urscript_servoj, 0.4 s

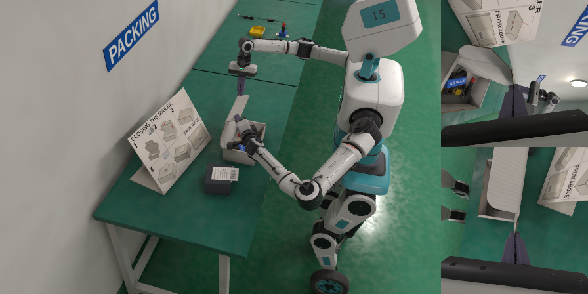R joints 83 24 -69 58 84 -95 -57, 604 -161 183, 1 21 -98, 100 -1 1, 2. L joints 52 56 -64 104 128 -20 48, 558 76 239, 48 -85 -19, 37 0 93, 2. Torso joints 387. Base. Camera 242 1422 1341, 21 -70 -68, -96 -28 0
servoj([1.4429, 0.4221, -1.2042, 1.0202, 1.4720, -1.6512, -0.9886]) # right
rq_move(251) # right
servoj([0.9105, 0.9831, -1.1144, 1.8207, 2.2336, -0.3422, 0.8354]) # left
rq_move(251) # left
set_torso([0.387])
set_base([0.000, 0.000, 0.0000])

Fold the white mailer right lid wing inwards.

servoj([1.4443, 0.4170, -1.2036, 1.0060, 1.4765, -1.6569, -0.9933]) # right
rq_move(254) # right
servoj([0.4363, 0.7746, -0.6542, 1.7493, 2.3220, -0.4425, 0.1083]) # left
rq_move(255) # left
set_base([0.000, 0.000, 0.0004])
